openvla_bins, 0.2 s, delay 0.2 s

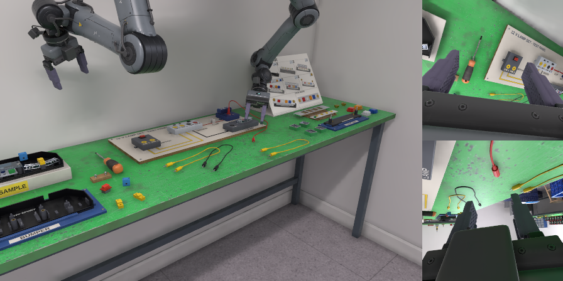R 176 -87 1409, -21 90 -38, 98 16 -15, 54. L -441 -201 1085, 1 70 71, 57 -59 57, 94. Base. Camera 1320, 2 -93 -37

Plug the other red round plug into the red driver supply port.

128 128 128 128 128 128 145 128 128 128 128 128 128 255 128 128 128
